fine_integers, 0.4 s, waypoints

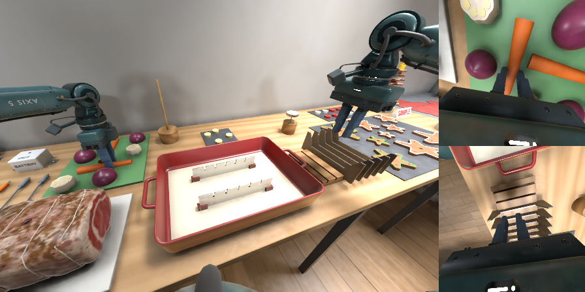R 449 -356 150, 1 1 -100, 97 26 1, 18. L 502 330 25, -14 -4 -99, 96 24 -15, 22. Base. Head -3 34. Camera 117 -5 339, 82 -5 -56, -5 -100 0
44888,-35594,15035,-19139,-24902,-171,1758,50158,32993,2492,-18786,-24004,1807,2216,0,0,0,-548,6001

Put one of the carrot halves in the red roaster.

44906,-35582,15032,-19139,-24902,-166,1758,49565,31120,9003,-18756,-23979,1854,1735,-20,7,-1,-544,6000
